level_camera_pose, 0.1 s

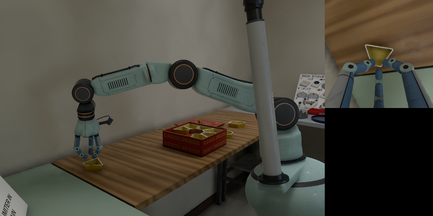R -276 380 989, -1 99 16, 8 16 -98, 20, tips 0 -18 147, 15 9 146, -15 9 146. Base. Camera 447, 0 20 98, 100 0 0
R431595497499599516508516402020t500500500i500500500m500500500 B500500500

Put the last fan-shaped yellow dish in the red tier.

hold
